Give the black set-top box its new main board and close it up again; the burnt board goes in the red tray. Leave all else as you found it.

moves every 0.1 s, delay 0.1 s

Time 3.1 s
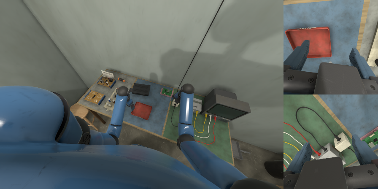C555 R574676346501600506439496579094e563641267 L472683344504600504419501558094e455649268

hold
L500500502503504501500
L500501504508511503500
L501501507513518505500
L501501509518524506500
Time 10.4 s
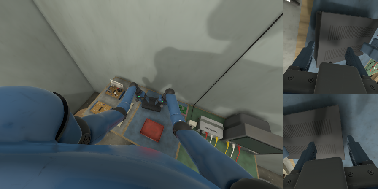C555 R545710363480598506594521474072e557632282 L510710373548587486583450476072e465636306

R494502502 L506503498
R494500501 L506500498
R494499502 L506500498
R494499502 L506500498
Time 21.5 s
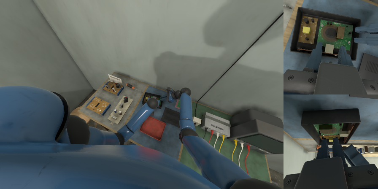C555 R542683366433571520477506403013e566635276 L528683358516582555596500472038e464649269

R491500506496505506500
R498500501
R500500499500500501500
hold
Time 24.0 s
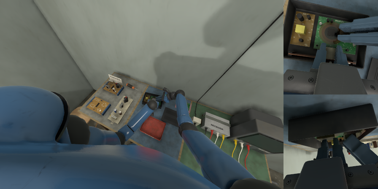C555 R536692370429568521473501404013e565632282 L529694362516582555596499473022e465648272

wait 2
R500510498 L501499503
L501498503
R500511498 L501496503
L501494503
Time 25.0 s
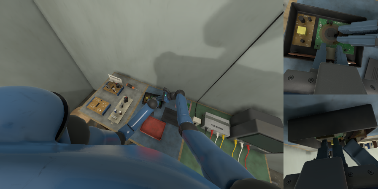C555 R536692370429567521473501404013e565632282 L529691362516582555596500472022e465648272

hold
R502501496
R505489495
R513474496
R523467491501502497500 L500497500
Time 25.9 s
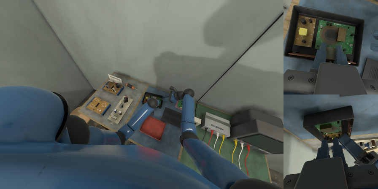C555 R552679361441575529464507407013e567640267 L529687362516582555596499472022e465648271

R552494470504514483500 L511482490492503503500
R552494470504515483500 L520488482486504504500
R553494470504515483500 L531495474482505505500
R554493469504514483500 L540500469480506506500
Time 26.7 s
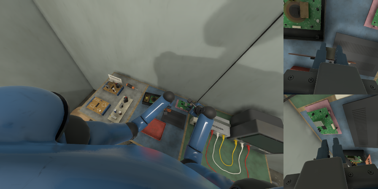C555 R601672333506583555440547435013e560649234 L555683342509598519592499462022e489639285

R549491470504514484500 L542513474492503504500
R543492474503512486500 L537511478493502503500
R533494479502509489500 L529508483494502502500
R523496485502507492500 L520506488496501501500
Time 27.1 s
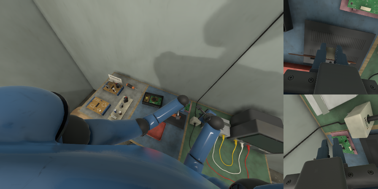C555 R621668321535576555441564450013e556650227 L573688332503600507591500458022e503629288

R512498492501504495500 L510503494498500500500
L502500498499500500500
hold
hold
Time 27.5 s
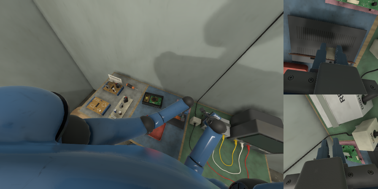C555 R626667318542573555443568453013e556650226 L577689329502600504591500458022e506627288

hold
hold
R500500500
hold
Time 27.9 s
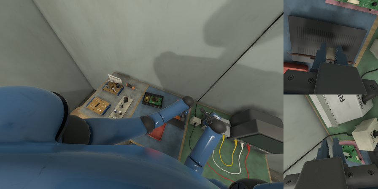C555 R626667318542573555443568453013e555650226 L577689329502600504591500458022e506627288

hold
L499507499
L500515498
L500514499501500499500
L500509500
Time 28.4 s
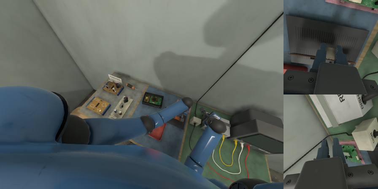C555 R626667318542573555443568453013e556650226 L577693329502600504591500458022e506628288

L500507499
L500505500
L500502500
hold
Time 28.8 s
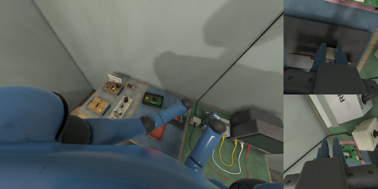C555 R626667318542573555443568453013e556650226 L577696329503600505591499458022e506628288

L500500500
hold
L499500500500500500515
hold
hold
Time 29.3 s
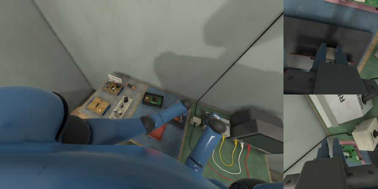C555 R626667318542573555443568453013e556650226 L577696329503600505591499458022e506628288

hold
hold
hold
L501497501
L504487506
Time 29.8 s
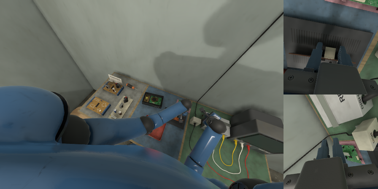C555 R626667318542573555443568453013e556650226 L577696329503600505591499458037e505628288

L506475511
L504467510
L501468505
L501480501
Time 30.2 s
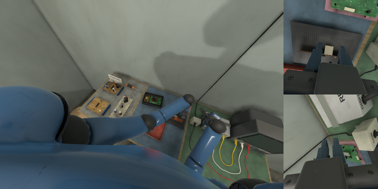C555 R626667318542573555443568453013e555650226 L579685333503600505591499458037e507626290

L500493500
L500499500
hold
B500500501
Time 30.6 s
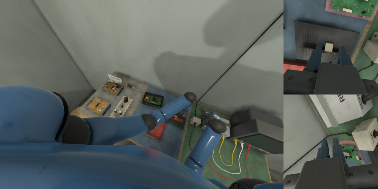C555 R626667318542573555443568453013e556650226 L579681333503600505591499458037e508625290

B502502509
B505505523
B507508539
B509511552
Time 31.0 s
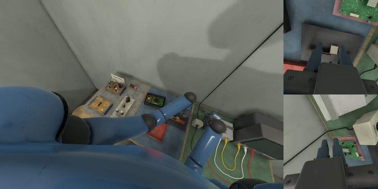C555 R626667319541573555443568453013e555650227 L578681333503600505591500458037e507625291

B511513561
B512514566
B512514567
B511514563
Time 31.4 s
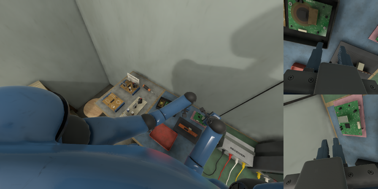C556 R626667318542573554443568453013e556650223 L579682333503600505591499458037e510625289

B510512554
B508509543
B505505529
B502502514
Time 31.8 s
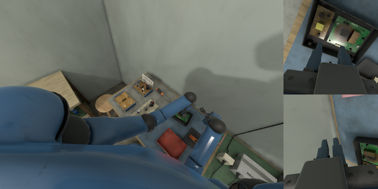C556 R626667318542573554443568453013e557650224 L579682333503600505591499458037e509625289

hold
hold
hold
hold
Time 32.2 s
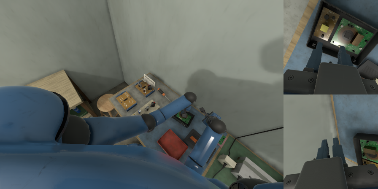C555 R626667318542573555443568453013e555650227 L579682333503600505591500458037e507625291

hold
R489503511499500503531 L487497506503500497500
R479506522499499507500 L474494511507501493500
R471507532499499511500 L461493515510501491500
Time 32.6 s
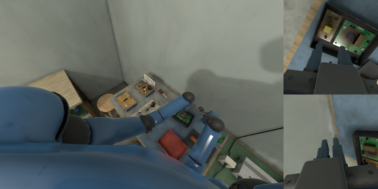C555 R621669323537575554440564452020e557650228 L573680335508599510590497457037e500631288

R464509538498499513500 L452491520513501490500
R458511543498498514500 L446491522515501490500
R456512545498498516500 L443491524516500490500
R456511546498498516500 L441492525518500492500
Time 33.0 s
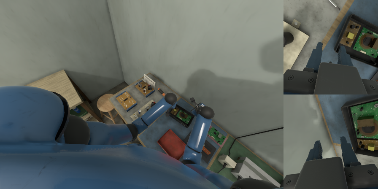C555 R606673339522582552430551450044e561649237 L554677343522594528589493455037e484642281

R456511547498498516500 L441493525518500494500
R456511546498498516500 L440494524518499495500
R456510546498497516500 L441496523517499496500
R456510547498497516500 L445503521514499497500
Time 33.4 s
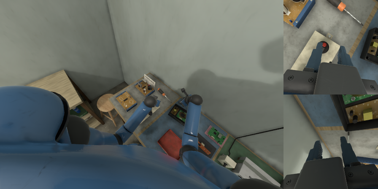C555 R584679362497587549421528445044e565644258 L524674355530579554589497454037e458650264

R457510546498498516500 L451510519510499498500
R459509543498499516500 L462514514
R463508540499499514500 L474513509502500500500
R472506532499499511500 L487508504
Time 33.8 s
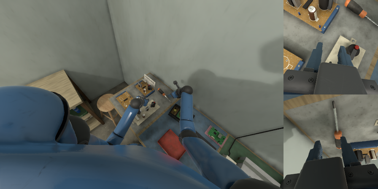C555 R565683381476586545418507443044e565635276 L507679361532573561589500454037e452650256

R480504522499499508500 L496503501
R490501511 L500500500500499500500
R498500503501500501500 L500499499
hold
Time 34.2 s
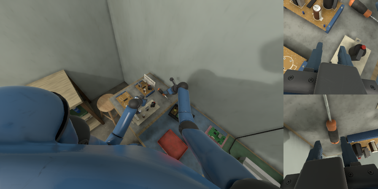C555 R559684387470585544419501442044e565630282 L506680361531573561589500454037e452650255

hold
L500500500
hold
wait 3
R498513500500499501500
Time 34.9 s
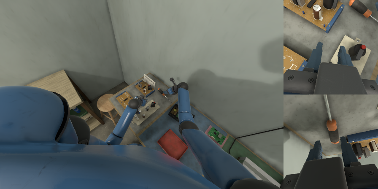C555 R560684387469584544418501442044e565631282 L506680361531573561589500455037e452650255

R495526501
R494528501
R495524501
R497518501
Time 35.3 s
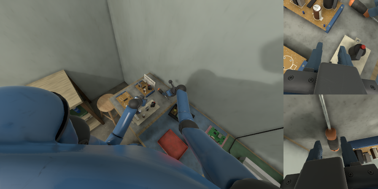C555 R558693388468584544419500441044e565629284 L506680361531573561589500455037e452650255

R498511500
R499505499
hold
hold
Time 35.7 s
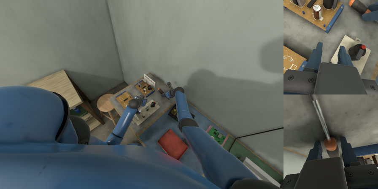C555 R557699388468584544419500441044e565628286 L506680361531573561589500455037e452650255

R501500500499500500460
R501500500499500500460
R500499500500500500460
hold
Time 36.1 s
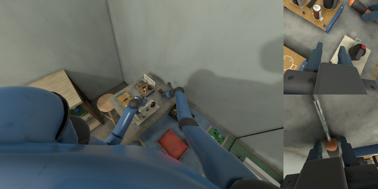C555 R557699388468584544419500441044e565627286 L506680361531573561589500455037e452650255

hold
R500500500500500500469
hold
hold
hold
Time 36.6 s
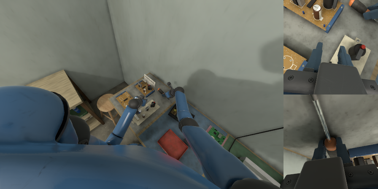C555 R557699388468584544419500441026e565628286 L506680361531573561589500455037e452650255

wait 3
R500487499 L499499499493498496518
R500474497501499500500 L498498498486495491500
R498468486503495499500 L498496497480492488500
R497467474506491498500 L498495495476491486500
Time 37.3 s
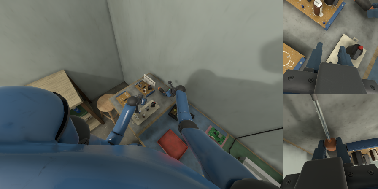C555 R557692387468584544420501440026e565630283 L506679361535578552591485460037e453650257

R496469461509488498500 L500493495473490484500
R495472451511484497500 L503493494470489483500
R494475447511482496500 L506492493468490483500
R494476447511482496500 L508491493468491483500
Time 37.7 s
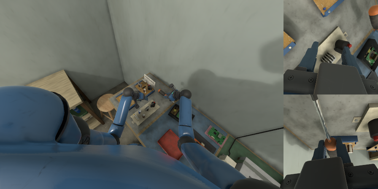C555 R555677365462578549437516424026e563644259 L507676358553583519585448494055e457649273

R494478451511484497500 L510490493468491483500
R494479455510485497500 L513489493467491484500
R496483464508488498500 L517488493466492484500
R497488474505491499500 L519488493466493484500
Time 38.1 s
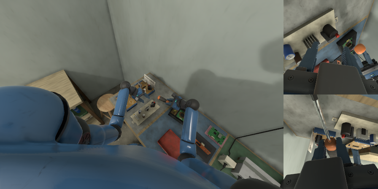C555 R553668346454573551455531416026e561649242 L513671355572568488567435536055e458646285

R498494486503494499500 L522487493467493485500
L524486494467494485500
R500500499 L524486494468495486500
L524487495471496487500
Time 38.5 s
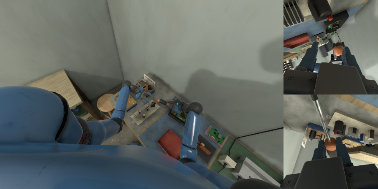C555 R553666342452572551460534415026e560649239 L522666352585542469550447568055e459644291

L521489496477497490500
L515492496483498493500
L508495498491499496500
L503498500497500498500
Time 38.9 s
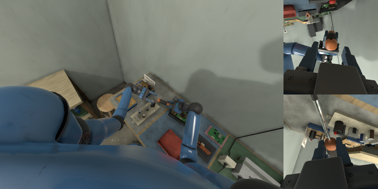C555 R553666342452572551460534415026e560649239 L530662351591519463541465584055e460642294

L500500500
hold
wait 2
L500500499
L501499498
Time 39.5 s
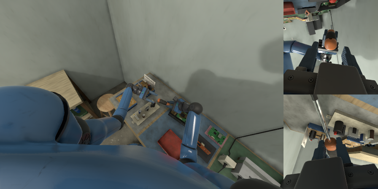C555 R553666342452572551460534415026e560649239 L530662351591517463541466585055e461642295

hold
L500500499
hold
hold
L513501495500499500500
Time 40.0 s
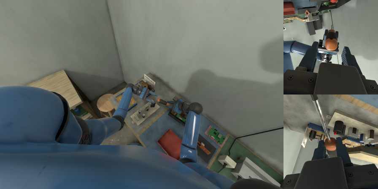C555 R553666342452572551460534415026e560649239 L530662350591517463541466584055e461642294

L526503490
L528504488
L526504489500499501500
L525505489
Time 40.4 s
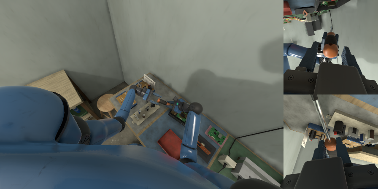C555 R553666342452572551460534415026e560649239 L539663347591517463541466585055e463643292

L522504490
L513502494
hold
L500500500
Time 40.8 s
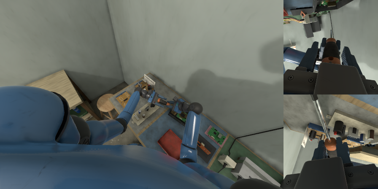C555 R553666342452572551460534415026e560649239 L548665343591518464540466585055e466643290

L500500500500500500460
L500500500500500500460
L500499500500500500460
hold
L499499500500500500460
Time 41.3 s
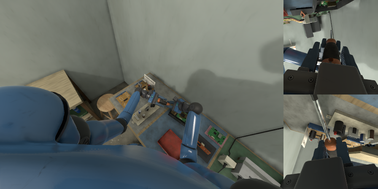C555 R553666342452572551460534415026e560649239 L548665343592518464540466585043e466643290

R500499500 L499500500500500500490
L499500500500500500490
L500500500500500500490
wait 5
R500499500500500500518
hold
hold
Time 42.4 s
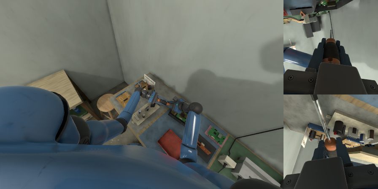C555 R553666342452572551460533415026e560649239 L548665343592518464540466585033e466643291

hold
hold
R500500499
R502496496
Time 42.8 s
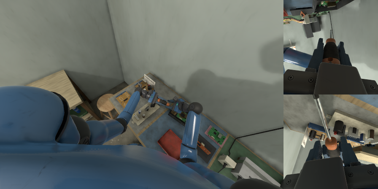C555 R553666342452572551460534415044e560649239 L548665343592518464540466585033e466643291

R507489491
R515484486 L502496501
R522483482 L506491504
R528487479500499498473 L511485508501501499500
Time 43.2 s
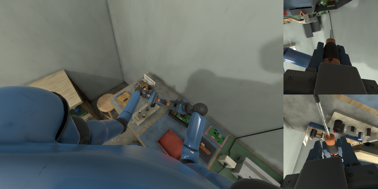C555 R559660336452572551460534415044e561649238 L550663344592518464540466585033e467643292

R533493477500497494500 L516479512502503498500
R533500478500493488500 L521473514506506497500
R531509479500489481500 L525471514512509496500
R528516480500486475500 L526473511518514494500
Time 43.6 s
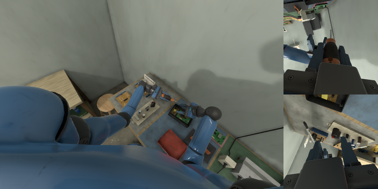C555 R572659328459577548471539413037e562649237 L557654349590518459544459579033e471639299

R523520481500484471500 L525477506525520491500
R520521483500484469500 L521484501531525489500
R521521484501483468500 L516492496534527488500
R521521483500482468500 L513498493534528487500
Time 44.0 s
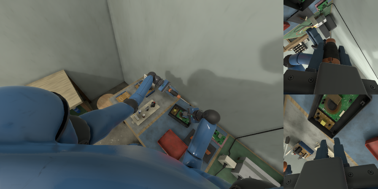C555 R582668320486590542512544411017e559650232 L567645351576527440556426538033e483625314

R521520483500482468500 L511501493534528487500
R521519484501483468500 L511502493535528487500
R520518485501483469500 L511503494535528487500
R519517486500484471500 L511503495534528487500
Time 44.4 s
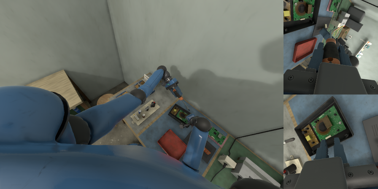C555 R592677313518588543554528420017e553649218 L572646348554549432542414472033e495610322

R517515488501486474500 L511502496533529487500
R513512491501488478500 L512503496533530487500
R509508493500491484500 L512503496531531487500
R505505495500495490500 L511504496529534488500
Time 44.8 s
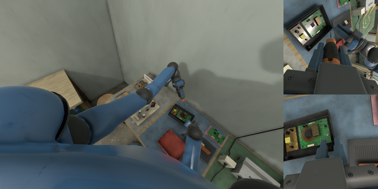C555 R599684308541576551576502435017e548646203 L578648346535575445495443418033e505605319

L510503496527536489500
L509504495524538491500
L509505494522539492500
L509505494521540493500
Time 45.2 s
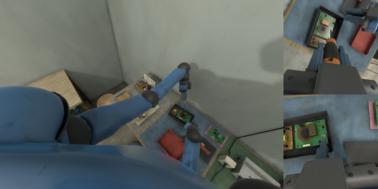C555 R600684307543574551577500436017e547646202 L582650345521589459447475419033e511603315

L508505494519542496500
L507505494518543498500
L507506494517542498500
L507505495516540498500
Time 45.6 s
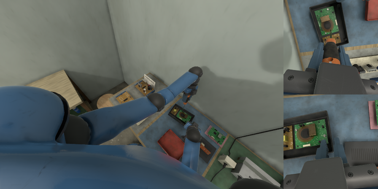C555 R599684307543575551577500436017e547646202 L585653342505597478406497465033e518600308

L506504496514537499500
L505504496512531499500
L505503497509523499500
L503501498505514500500
